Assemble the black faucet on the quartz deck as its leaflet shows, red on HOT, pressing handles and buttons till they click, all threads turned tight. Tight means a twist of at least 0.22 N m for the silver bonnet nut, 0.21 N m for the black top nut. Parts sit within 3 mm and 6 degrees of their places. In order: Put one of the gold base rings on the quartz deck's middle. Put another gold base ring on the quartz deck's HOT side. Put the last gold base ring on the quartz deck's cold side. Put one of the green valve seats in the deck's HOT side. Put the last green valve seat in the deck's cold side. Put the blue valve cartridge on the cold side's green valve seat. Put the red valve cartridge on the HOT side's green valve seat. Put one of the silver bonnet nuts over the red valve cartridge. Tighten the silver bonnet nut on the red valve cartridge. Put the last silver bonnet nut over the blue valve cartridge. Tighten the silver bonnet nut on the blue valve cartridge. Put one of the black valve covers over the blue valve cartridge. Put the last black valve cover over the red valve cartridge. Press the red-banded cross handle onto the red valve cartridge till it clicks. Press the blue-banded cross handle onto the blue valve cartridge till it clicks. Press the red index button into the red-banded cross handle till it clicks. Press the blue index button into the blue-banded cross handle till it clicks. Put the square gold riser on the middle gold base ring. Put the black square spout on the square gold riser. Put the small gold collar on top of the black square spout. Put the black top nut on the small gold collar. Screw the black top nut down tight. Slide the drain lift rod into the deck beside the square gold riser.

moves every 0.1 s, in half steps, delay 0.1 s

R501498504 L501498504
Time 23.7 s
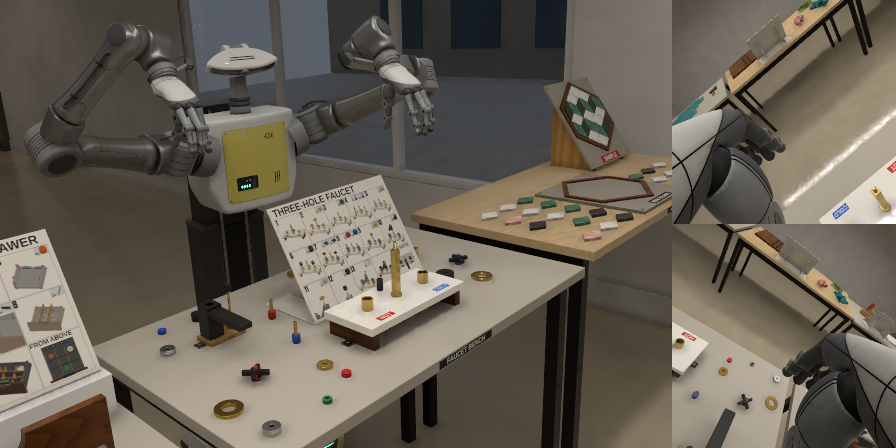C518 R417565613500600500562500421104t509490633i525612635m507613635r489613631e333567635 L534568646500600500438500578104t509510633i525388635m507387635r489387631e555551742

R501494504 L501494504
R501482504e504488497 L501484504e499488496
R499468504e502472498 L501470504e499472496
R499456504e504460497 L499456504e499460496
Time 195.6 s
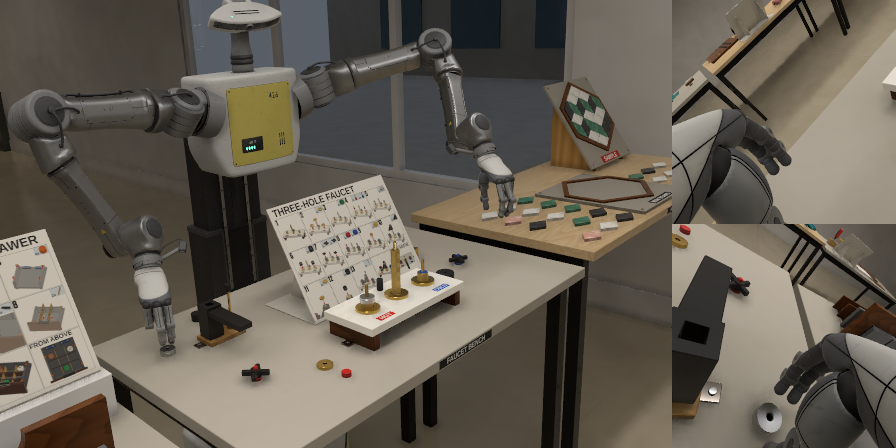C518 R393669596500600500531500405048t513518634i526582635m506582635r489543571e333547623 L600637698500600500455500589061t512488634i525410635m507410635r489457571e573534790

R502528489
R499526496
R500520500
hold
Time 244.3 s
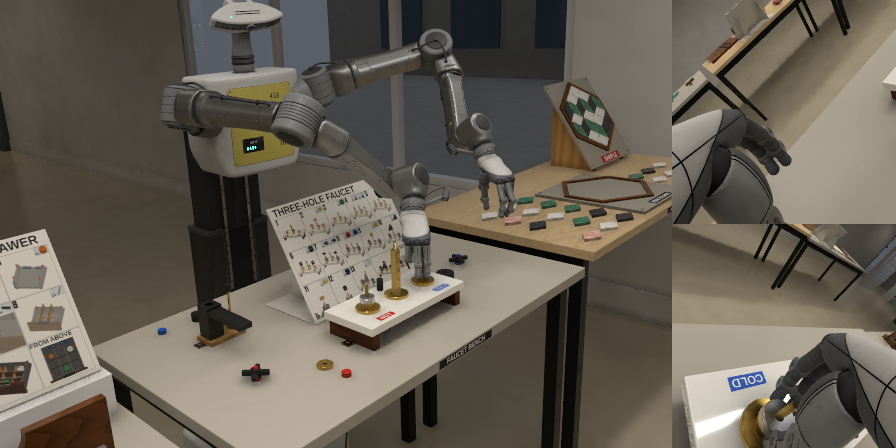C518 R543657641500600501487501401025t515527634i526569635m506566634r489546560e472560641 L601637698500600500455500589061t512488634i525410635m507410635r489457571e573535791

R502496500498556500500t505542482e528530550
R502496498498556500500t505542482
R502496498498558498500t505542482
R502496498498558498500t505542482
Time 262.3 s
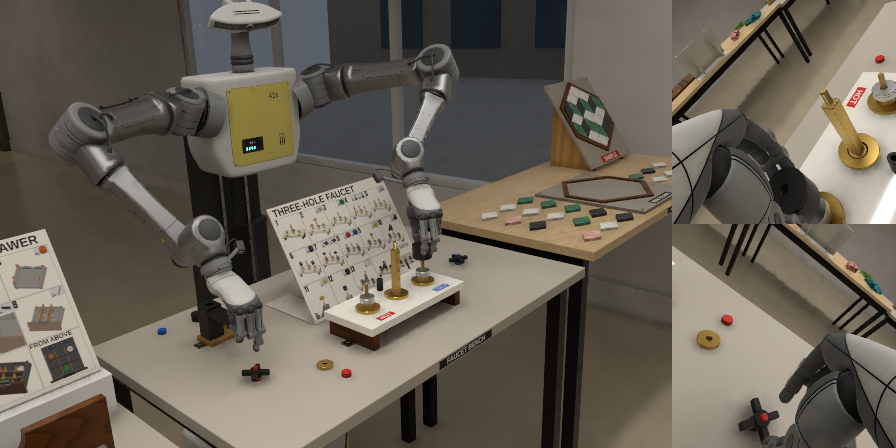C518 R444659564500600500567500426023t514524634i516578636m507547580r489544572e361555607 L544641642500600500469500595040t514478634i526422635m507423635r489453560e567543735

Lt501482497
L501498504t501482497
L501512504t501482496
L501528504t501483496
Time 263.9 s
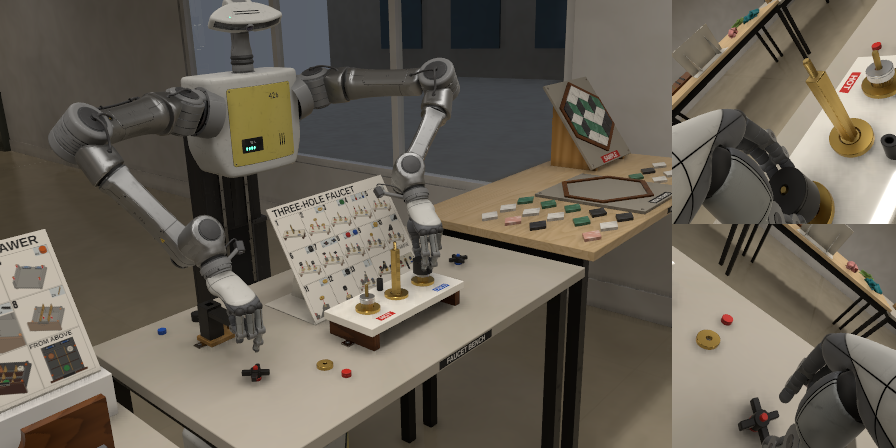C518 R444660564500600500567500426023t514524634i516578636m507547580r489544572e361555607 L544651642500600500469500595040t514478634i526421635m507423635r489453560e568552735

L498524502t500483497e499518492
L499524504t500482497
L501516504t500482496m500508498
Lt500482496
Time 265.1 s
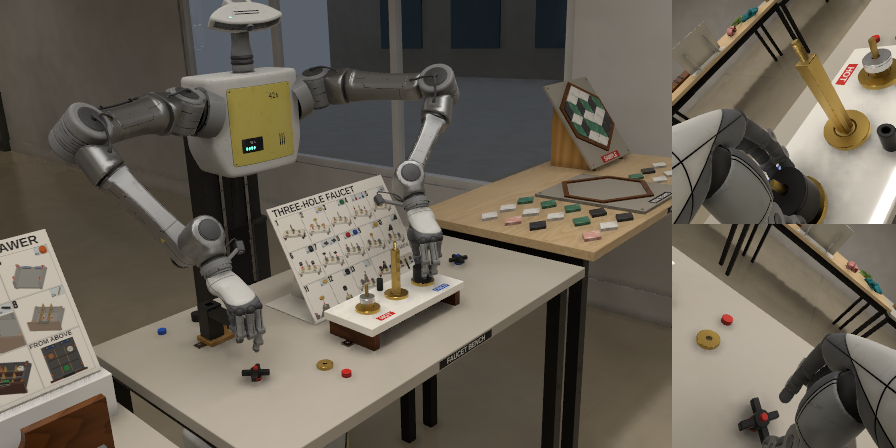C518 R444660564500600500567500426023t514524634i516578636m507547580r489544572e361555607 L544656642500600500469500595043t514480634i526420635m507421635r489453560e568556734

Li500499500m500499500
Lt500502500i500497500m500497500
Lt499506500i500494500m500492500r500501503
Lt499509500i500491500m500490500r500502506
Lt499506500r500503507
Lr500502507
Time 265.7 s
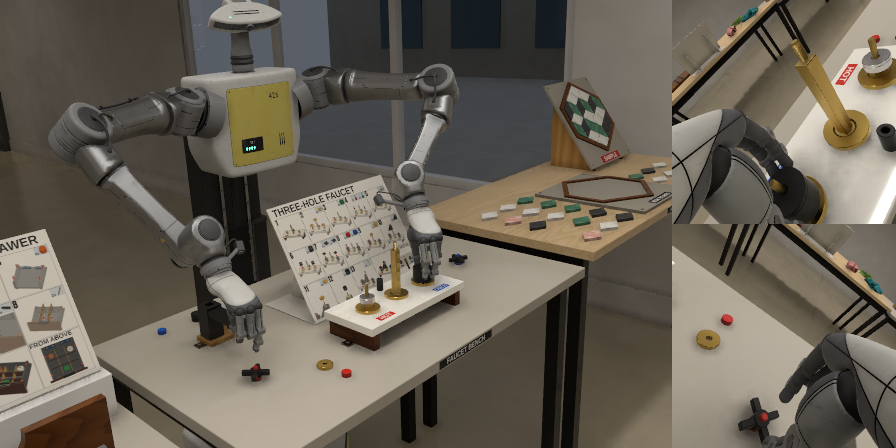C518 R444660564500600500567500426023t514524634i516578636m507547580r489544572e361555607 L544656642500600500469500595055t513485634i526414635m507414636r489455563e568556734

Li500499500
L501496504r500500503
L501480504
L501462504r500500501
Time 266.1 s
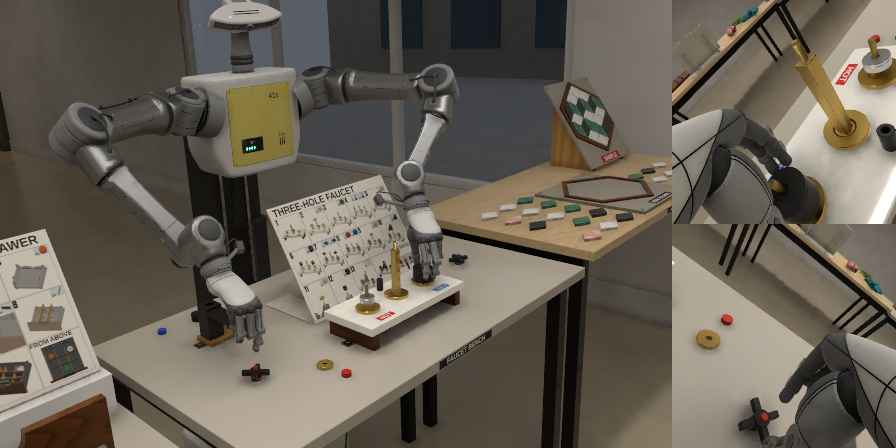C518 R444660564500600500567500426023t514524634i516578636m507547580r489544572e361555607 L544656642500600500469500595062t512488634i526410635m507410636r489457570e568556734

L503452508500502500500
L508450515500506500500e502454512
L522456537500514500500e510452535
L541464562500522502500e519454564
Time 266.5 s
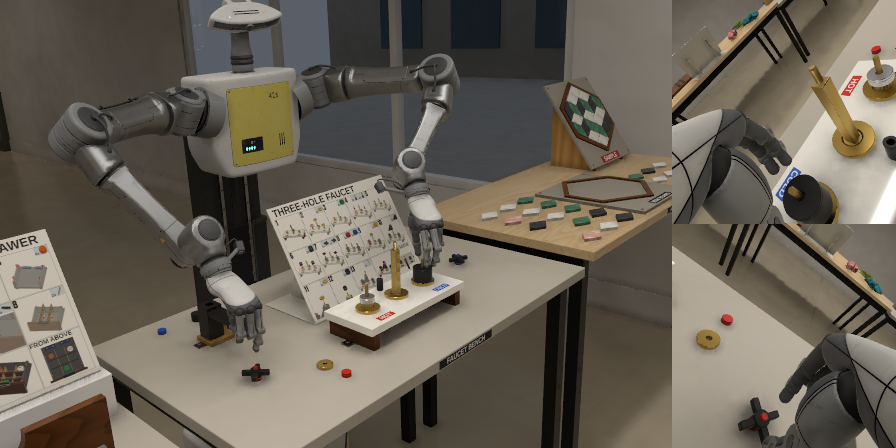C518 R444660564500600500567500426023t514524634i516578636m507547580r489544572e361555607 L545647643501600500471500596062t512488634i526410635m507410636r489457571e569548737

L551466579500528502500
L557464586500532500500
L557464588502534500500
L557464586502534502500
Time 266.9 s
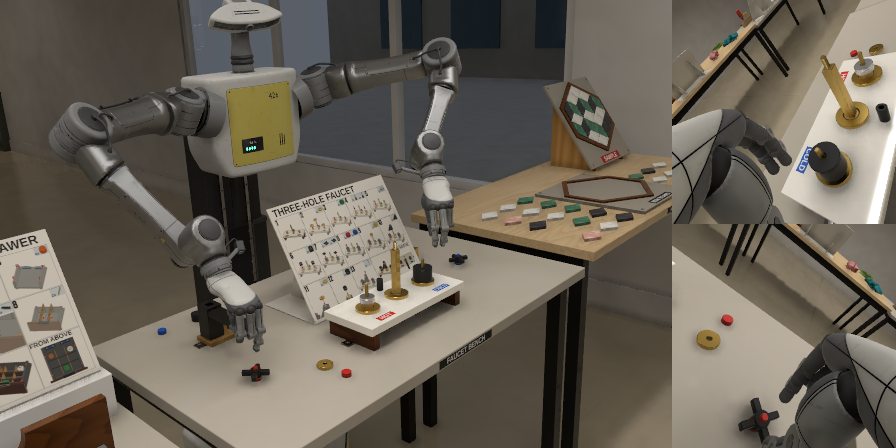C518 R445659565500600500567500426023t514524634i516578636m507547580r489544572e361555607 L555639658501600499491501600062t512488634i526410635m507410636r489457571e573538754

L557464586500532502500
L557464586500532502500
L548468581502528502500
L538470569502524500500e488464526
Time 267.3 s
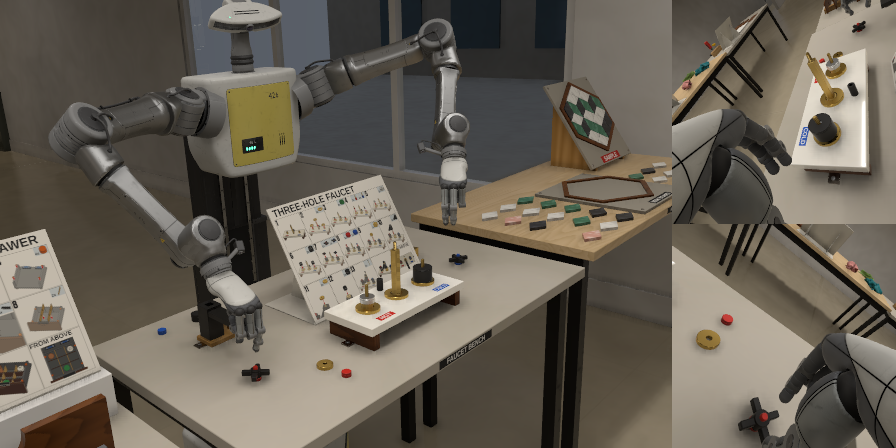C518 R444660564500600500567500426023t514524634i516578636m507547580r489544572e361555607 L567631676500600499516501599062t512488634i526410635m507410636r489457571e571525769

L529474566502522500500e496490539
L520478586504522501500e496496561
L504476601502520502500e493500582
L483476604502514502500e487502595
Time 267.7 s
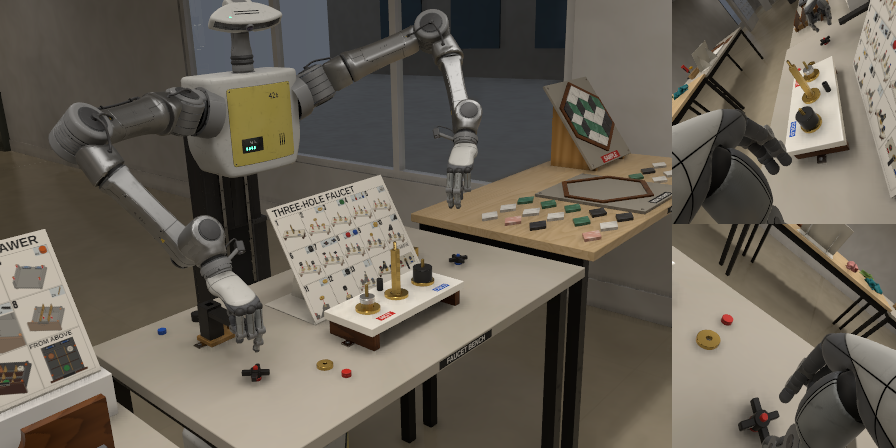C518 R445660564500600500567500426023t514524634i516578636m507547580r489544572e361555607 L573625691501600499533501595062t512488634i526410635m507410636r489457571e570520781

L464478601502510502500e481506596
L451484597502506502500e476512599
L444484592502504502500e470518600
L442486591e464526603
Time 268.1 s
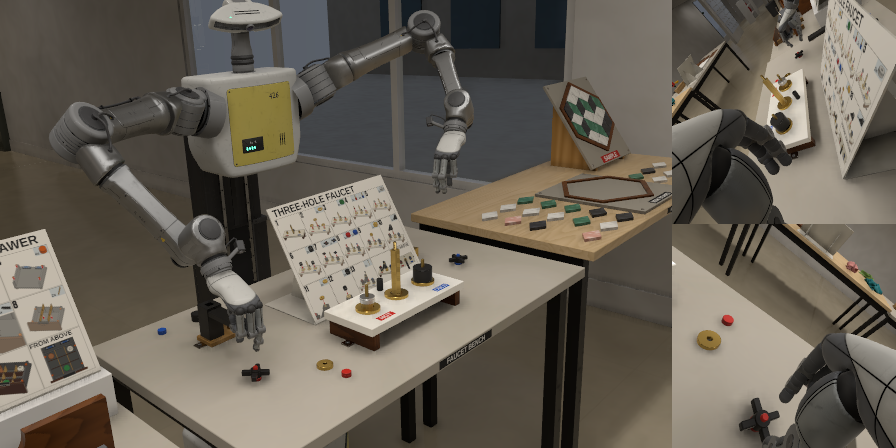C518 R444659565500600500567500426023t514524634i516578636m507547580r489544572e361555607 L567621713501600499540501592062t512488634i526410635m507410636r489457571e565521805

L442486591502504502500e457536606
L444486592e446542606
L442486594503504504500e436544604
L440488591e428532595
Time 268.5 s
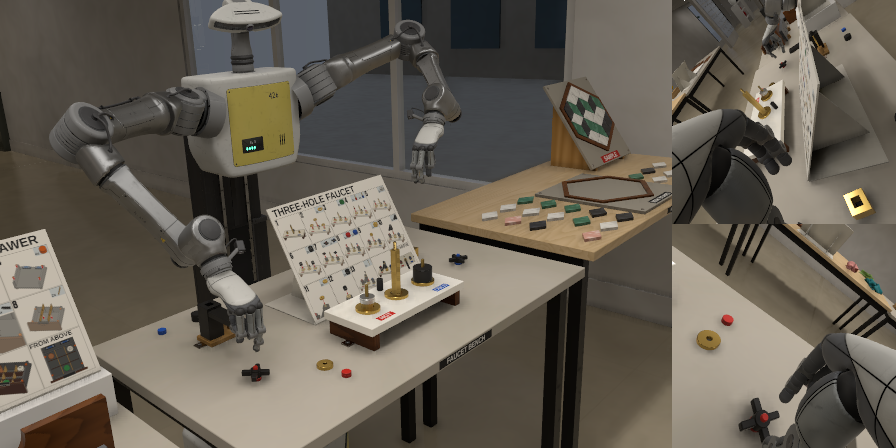C518 R445660565500600500567500426023t514524634i516578636m507547580r489544572e361555607 L555618733501600499542501591062t512488634i526410635m507410636r489457571e555529830

L437492585502504502500e426516581
L427510573504506501500e438498557
L417528548502510502500e467488524
L419550513502512502500
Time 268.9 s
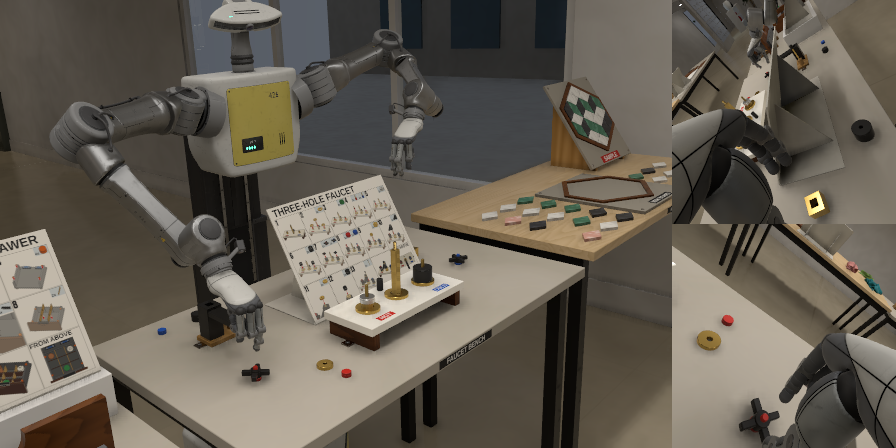C518 R444659565500600500567500426023t514524634i516578636m507547580r489544572e361555607 L541617750501600499545501589062t512488634i526410635m507410636r489457571e539534848

L426562482502512502500
L430570467502512502500
L431570463500512500500
L433566462498512500500e595536389
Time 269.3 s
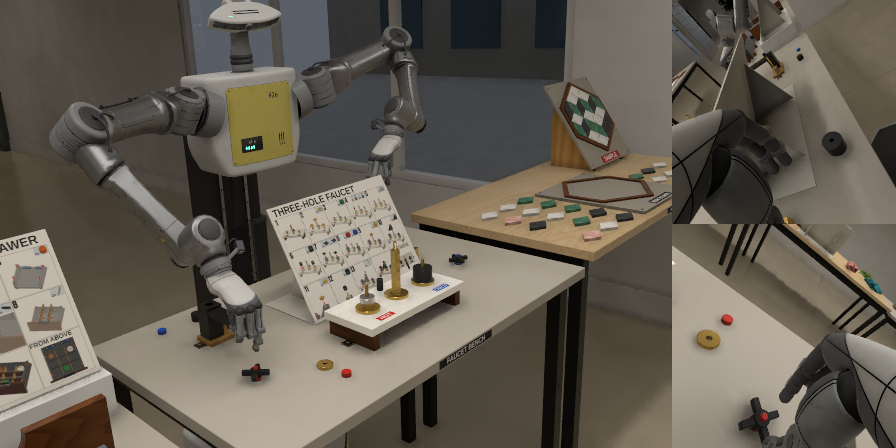C518 R444659564500600500567500426023t514524634i516578636m507547580r489544572e361555607 L524631749500600501553499585062t512488634i526410635m507410636r489457571e549533838

L433562464498512500500e587552385
L431564465500512500500e578574382
L433566460500512500500e561604401
L436564458500510500500
